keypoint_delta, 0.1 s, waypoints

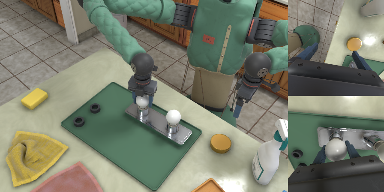R -5 910 865, 0 100 0, 94 0 -35, 58. L 392 850 789, 0 100 0, -61 0 -79, 110. Camera 1004, 0 71 70, 100 0 0

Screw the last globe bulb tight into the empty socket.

R500506499541499525460500479 L499500500502500499502501499
